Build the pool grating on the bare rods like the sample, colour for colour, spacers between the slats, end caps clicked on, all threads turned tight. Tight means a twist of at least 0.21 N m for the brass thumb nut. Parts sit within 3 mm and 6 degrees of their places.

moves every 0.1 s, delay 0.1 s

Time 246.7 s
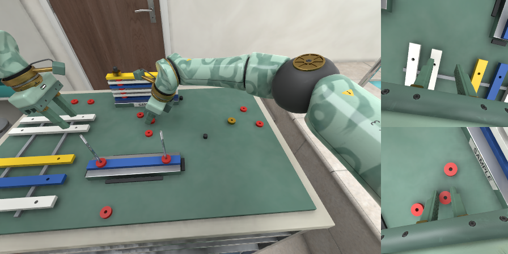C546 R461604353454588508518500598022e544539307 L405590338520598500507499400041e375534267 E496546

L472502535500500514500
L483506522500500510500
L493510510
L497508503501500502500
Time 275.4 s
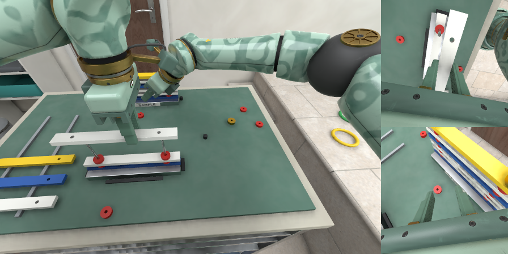C546 R462584362439574529543500590040e556531308 L469567302501600494508494400024e401530289 E496546

hold
L499500503
L499500507
L499500509
L500500509
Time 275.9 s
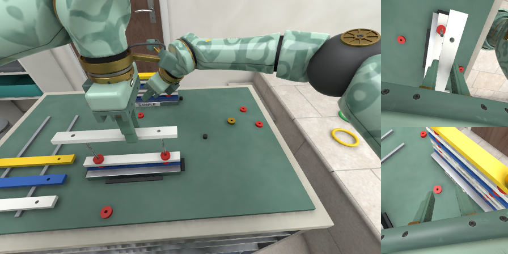C546 R462584362439574529543500590040e556531308 L469567304501600494508494400024e401530289 E496546

L500501507
L500502504
L500502502
L500503500
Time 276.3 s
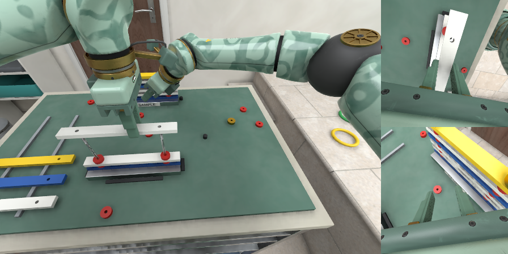C546 R462584362439574529543500590040e556531308 L469568307501600494508494400024e401529289 E496546

L500505499
L500506499
L500508500
L500510501
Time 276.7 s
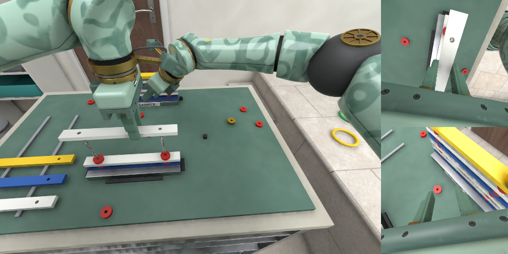C546 R462584362439574529543500590040e556531308 L469570307501600494508494400024e401531290 E496546

L500511501
L500510501
L500508501
L500506501
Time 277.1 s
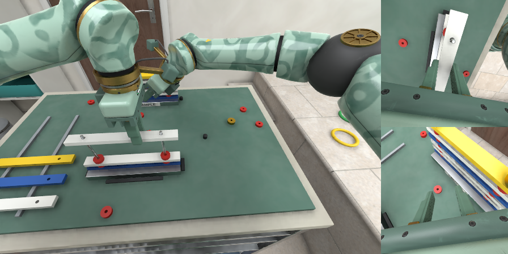C546 R462584362439574529543500590040e556531308 L469575308501600494508494400024e401534290 E496546

L499505501
L498503501
Le499505500
L499500501
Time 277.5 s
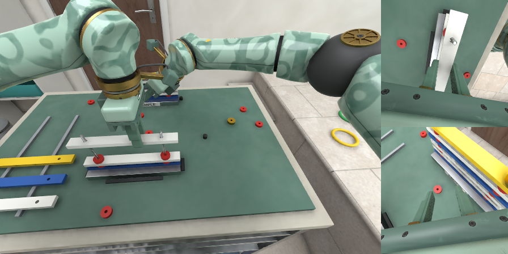C546 R462584362439574529543500590040e556531308 L469577308501600493508493401024e400535290 E496546

hold
hold
L500511501503501500500
L500523500504501500500
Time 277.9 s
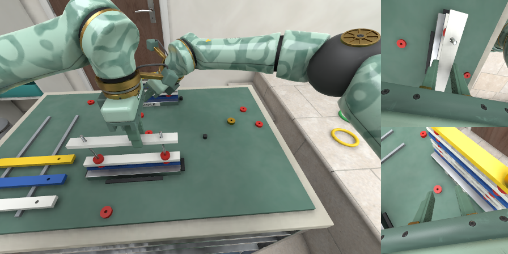C546 R462584362439574529543500590040e556531308 L469577307501600493508493401024e400536290 E496546

L500528500504500500500
L501528500504500501500
L501521500
L500513500
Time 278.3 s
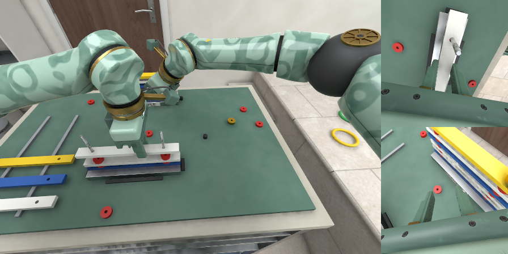C546 R462584362439574529543500590040e556531308 L469589307500600500507500400024e399544289 E496546

L500506500
hold
hold
L500500500500500500514
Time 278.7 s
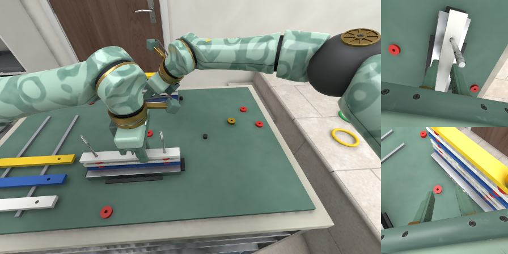C546 R462584362439574529543500590040e556531308 L469592307500600500507500400024e399545289 E496546

hold
hold
hold
hold
L500494499
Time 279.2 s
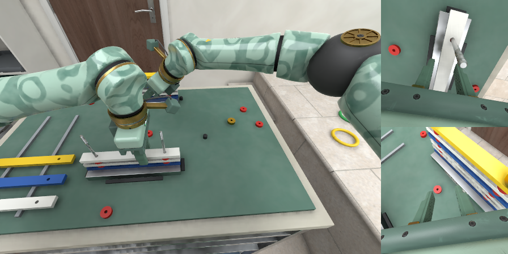C546 R462584362439574529543500590040e556531308 L469592307500600500507500400038e399545289 E496546

R499500499500500500503 L500486500
R494503498 L497473503501496499500
R488508498 L493463507503492498506
R479515497 L488458512504488496500
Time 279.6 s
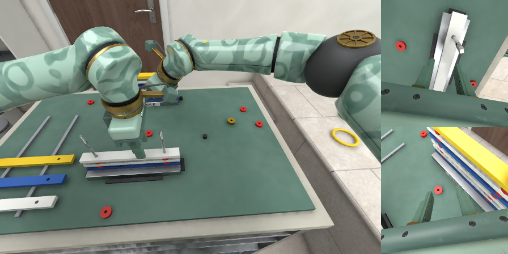C546 R460585362439574529543500590043e555531308 L468583309501600501511501401042e398541289 E496546

R473519496 L484458516504485495500
R476517496 L478466523504483495500
R485510497 L472477530504483495500e483497488
R493505499 L468488535505484495500
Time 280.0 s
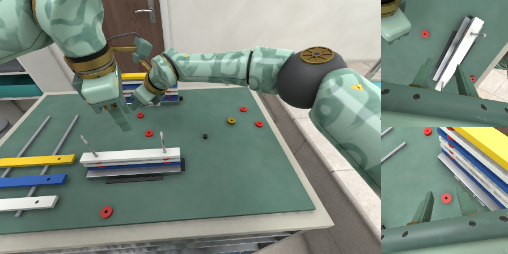C546 R451593361440574529543500590043e545536308 L460567318507599508534505406044e393533285 E496546

R498501500 L465496537505484495500
L463498538505484495500
L463499538504485495500
L463500538504484496500
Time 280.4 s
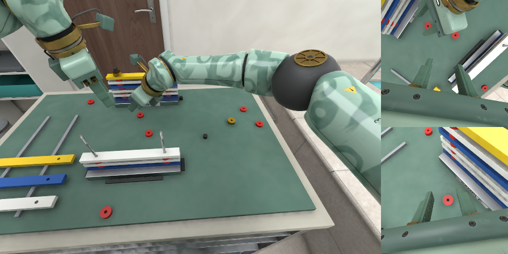C546 R449593360439574529543500590043e543537307 L444565334512598517556508418044e386535280 E496546

L463500538505484496500
L463502539505484495500
L463506538505484495500
L464512538506483496500
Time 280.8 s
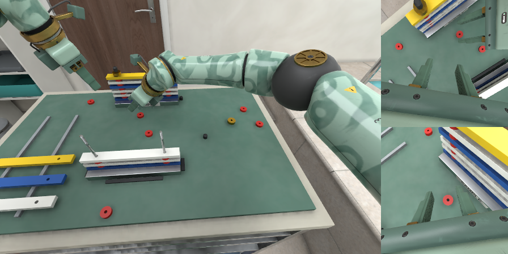C546 R449593360439574529543500590043e543537307 L427566351514596526575507434044e384537278 E496546

L466518536505483496500
L467523535505484495500
L469527533505484495500
L470531532506484495500
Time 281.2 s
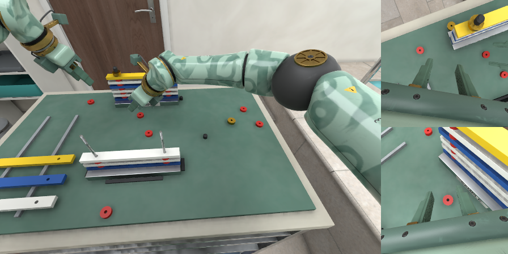C546 R449593360439574529543500590043e543537307 L412575366513593536589504456044e385542279 E496546

L472533530505484496500
L475533527505486496500
L480530522504488497500
L488524513503493499500
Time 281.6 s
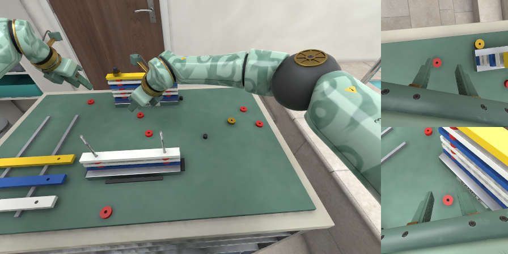C546 R449593360439574529543500590043e543537307 L400589378510589544597500477044e390550282 E496546

L497516505502497500500
L501508501
L501502500
hold
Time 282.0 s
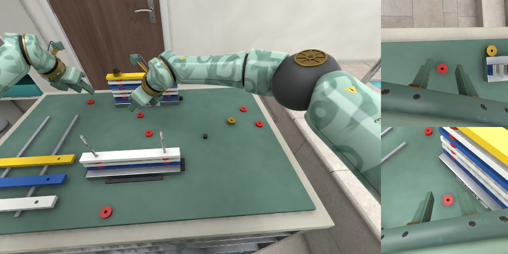C546 R449593360439574529543500590043e543537307 L398595381509588546598500481044e392553283 E496546

hold
R500505499 L500504499
R501510499 L500510499
R501515500 L501515499
R501517500 L501517499e503512499
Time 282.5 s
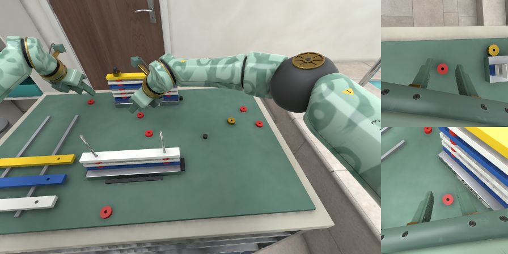C546 R450596360439574529543500590043e543540307 L397598381509588546598500481044e392555283 E496546

R500516499 L501516499
R500513499 L500513499
R501508500 L500508500
R501504500 L501504500
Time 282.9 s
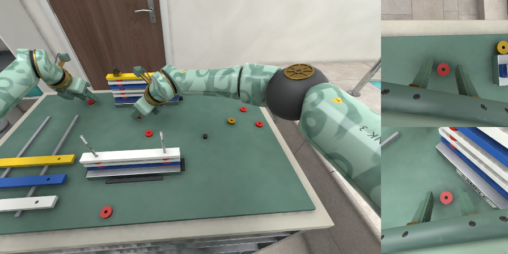C546 R450603360439574529543500590043e542543307 L398604380509588546598500481044e393559283 E496546

L501501499
R500500499
hold
R500499499500500500474 L500499500500500500474
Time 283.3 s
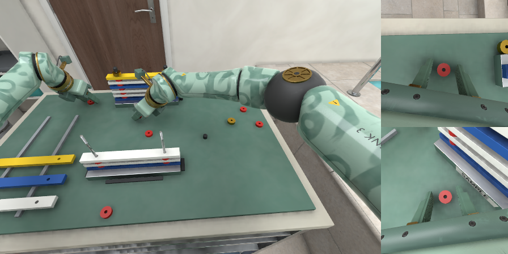C546 R450604361439574529543500590043e542544307 L398606381509588546598500481044e393559283 E496546

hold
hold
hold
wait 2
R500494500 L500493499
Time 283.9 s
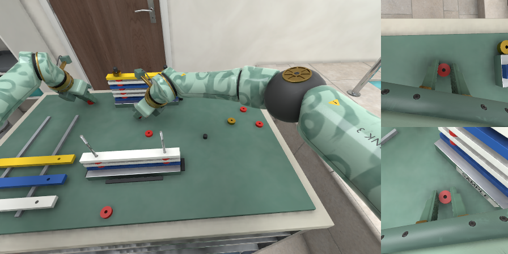C546 R450604360439574529543500590023e542544307 L398606381509588546598500481024e393559283 E496546

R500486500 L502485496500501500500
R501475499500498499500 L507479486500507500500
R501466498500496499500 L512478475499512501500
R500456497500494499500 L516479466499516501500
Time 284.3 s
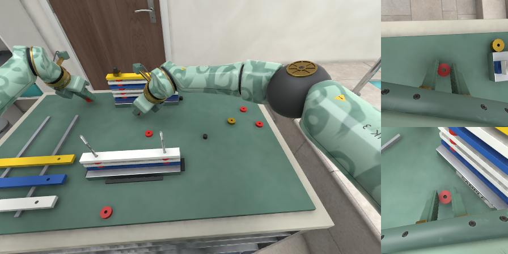C546 R450598360440574528542500591024e543540307 L399600378510588546597501477024e390558281 E496546

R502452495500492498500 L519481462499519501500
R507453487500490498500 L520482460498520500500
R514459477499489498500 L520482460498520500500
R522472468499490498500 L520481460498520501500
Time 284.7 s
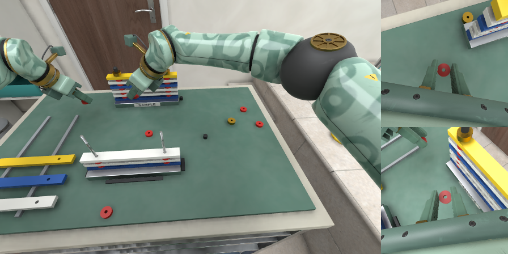C546 R452576357438576520530499596023e549528307 L408591361522589540586502450024e378555269 E496546

R528483461499490498500 L520481460498520501500
R531490456499490498500 L520482460498520501500
R531493456499491498500e541486494 L519482460498519501500
R530494456498491498500e538488492 L518482460499519501500
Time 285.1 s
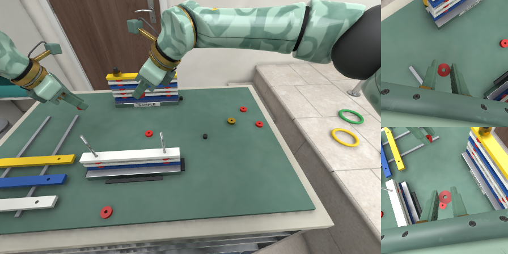C546 R462569342438577512517498599023e563522306 L415584346529590532571502429024e373552263 E496546

R530494456498491498500e537489490 L518482460499520501500
R531493455499491498500 L519481460498520501500
R531494456499491498500 L519482460498520501500
R527495461499491499500 L518482461498520501500
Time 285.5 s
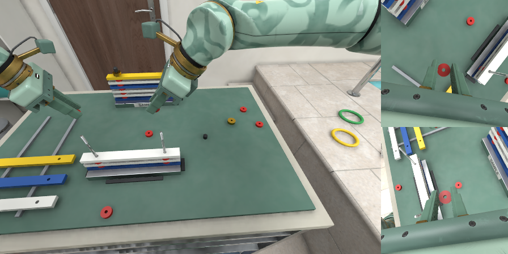C546 R476566324439579503504499600023e579516302 L423576329536591521547502412024e369548258 E496546

R523496467499493499500 L518482460498520501500
R515500477499495499500 L517482461499519501500
R508504487499497499500 L516484464499517500500
R503504495 L511491474499513500500
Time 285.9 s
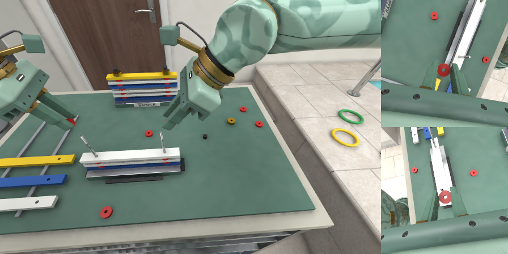C546 R485564310440580497494499600023e589515298 L431568313538592509520501402024e367544255 E496546

L506498485499508500500
L503500493
R500500499
hold
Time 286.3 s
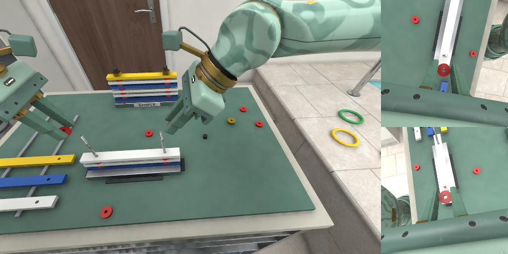C546 R486565309440580496492500600023e590516298 L434566305539592503507500400024e367543254 E496546

hold
hold
R495500499 L506500500
R490500499 L511500500
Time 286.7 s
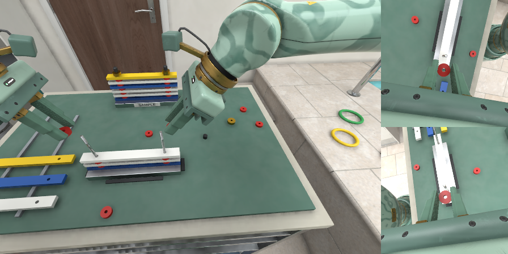C546 R486565309440580496493500600023e590516298 L435566305539592503508500400024e367543254 E496546

R488500499 L513500500
R488500499 L512501500
R490501499 L510502500
R493502499 L507502500
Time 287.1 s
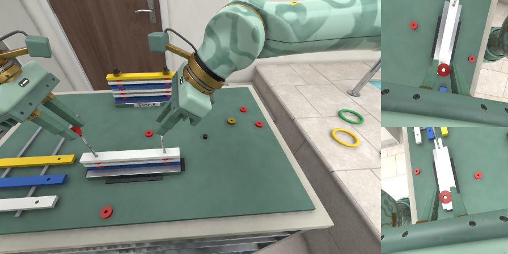C546 R480565309440580496493500600023e585515300 L440567305539592503507500400024e369544258 E496546

R496503499 L504502500
R499503500 L502503500
R501504500 L501505499
R501506499 L500507499
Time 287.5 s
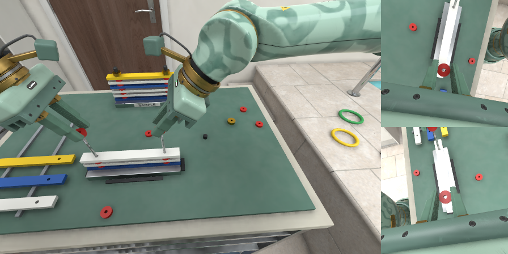C546 R479567309440580496493500600023e584516300 L441568305539592503507500400024e370545259 E496546

R500509499 L500509500
R499511499 L501510500
R499511500 L501511500
R500510500 L501510499
